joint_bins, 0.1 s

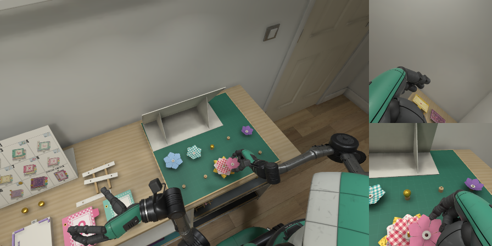R joints 75 41 -85 133 -157 90 -51, 449 -20 915, 27 44 -86, 86 -51 2, 33, tips 15 13 125, 15 78 125, 6 44 71, -10 40 63, -21 39 57. L joints 40 13 17 136 122 87 -93, 382 527 1248, 73 67 -14, 65 -74 -16, 96, tips 15 12 123, 21 -106 124, 4 -106 125, -13 -107 122, -28 -104 102. Torso joints 232. Base. Camera 141 351 1829, 54 -23 -81, -42 -91 -2

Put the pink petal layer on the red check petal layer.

128 122 128 122 127 128 128 48 128 128 128 128 128 128 128 128 128 128 128 128 128 128 128 128 128 128 128 128 128 128 255 128 128 128 128 128 128 128 128 128 128 128 128 128 128 128 128 128 128 128
